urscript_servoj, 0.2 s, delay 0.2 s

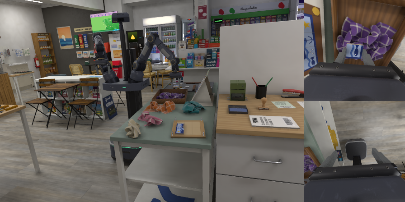R joints -46 35 -18 83 -7 74 34, 444 5 306, 0 0 -100, 0 -100 0, 110. L joints 53 21 -22 96 2 46 -65, 194 615 133, 0 0 -100, 14 -99 0, 49. Torso joints 558. Base. Camera 2110 1051 576, -90 -33 -28, -32 95 -8
servoj([-0.8114, 0.6188, -0.3111, 1.4436, -0.1256, 1.2881, 0.5850]) # right
rq_move(0) # right
servoj([0.9231, 0.3581, -0.3842, 1.6715, 0.0379, 0.8029, -1.1401]) # left
rq_move(142) # left
set_torso([0.558])
set_base([0.000, 0.000, 0.0000])

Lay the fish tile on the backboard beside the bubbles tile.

servoj([-0.8107, 0.6196, -0.3110, 1.4425, -0.1251, 1.2889, 0.5845]) # right
servoj([0.9225, 0.3589, -0.3846, 1.6701, 0.0373, 0.8038, -1.1393]) # left
rq_move(156) # left
set_base([0.101, 0.013, 0.0012])
